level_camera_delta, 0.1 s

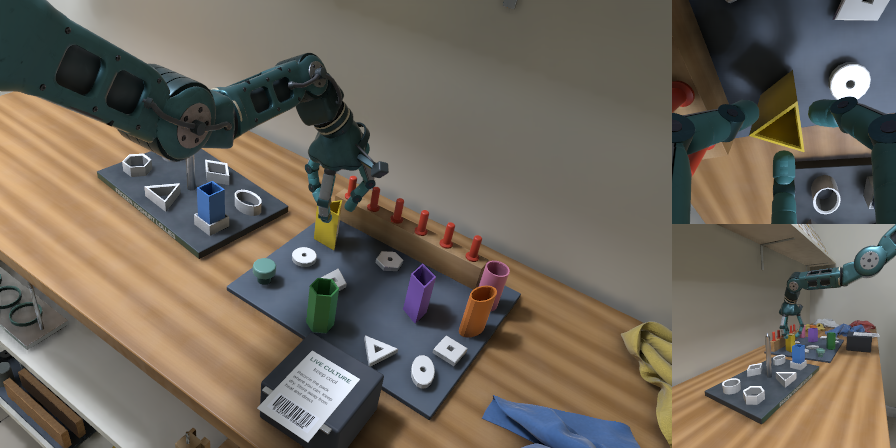R 55 618 858, 0 100 0, -98 0 -22, 44, tips 0 -30 152, 26 15 152, -26 15 152. Base. Camera 711, 6 61 79, 100 -10 0

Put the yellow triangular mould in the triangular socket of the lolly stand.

R500511500500500500494t500501500i499499500m500500501 B500500500
